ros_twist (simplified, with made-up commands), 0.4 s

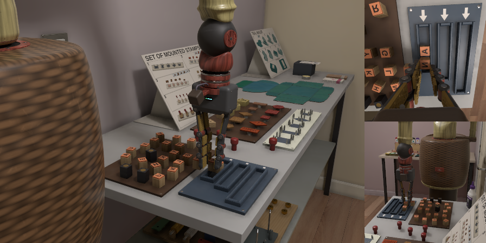R 489 -132 50, 0 0 -100, 4 -100 0, 19. Camera -181 -488 395, 79 52 -32, 55 -84 1

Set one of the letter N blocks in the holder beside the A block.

twist: {linear: {x: 0.018, y: 0.000, z: -0.025}, angular: {x: 0.00, y: 0.00, z: 0.00}}
gripper: {position: 0.012}
